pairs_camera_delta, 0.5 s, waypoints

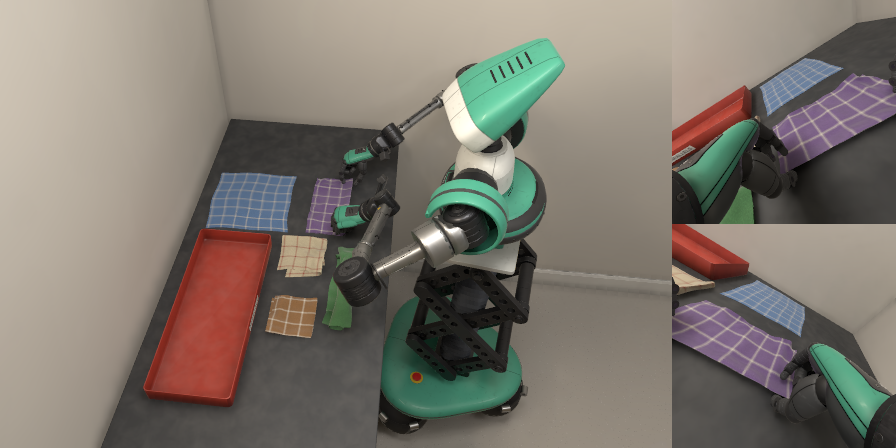R 47 -144 1981, -17 78 60, -98 -19 -3, 15, tips 15 26 124, 15 67 126, 6 44 74, -10 41 66, -22 39 59. L 21 11 1835, -12 52 84, 98 19 3, 14, tips 15 -26 125, 15 -67 125, 7 -44 73, -10 -41 65, -21 -39 59. Base. Camera 2229, 0 -68 -74

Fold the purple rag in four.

R: position x=+22 y=-4 z=-8 rotation rx=-0.9 ry=+6.7 rz=-6.5 grip=+7 thumb thumb_x=+0 thumb_y=-4 thumb_z=+0 index index_x=+0 index_y=+4 index_z=+0 middle middle_x=+0 middle_y=+0 middle_z=+0 ring ring_x=+0 ring_y=-1 ring_z=+1 little little_x=+1 little_y=+0 little_z=+0 | L: position x=+22 y=-4 z=-7 rotation rx=-1.1 ry=+6.6 rz=-6.2 grip=+7 thumb thumb_x=+0 thumb_y=+5 thumb_z=+0 index index_x=+0 index_y=-5 index_z=+0 middle middle_x=+0 middle_y=+0 middle_z=+0 ring ring_x=+0 ring_y=+1 ring_z=+1 little little_x=+1 little_y=+0 little_z=-1 | base forward=+0 left=+0 turn_left=+0.0
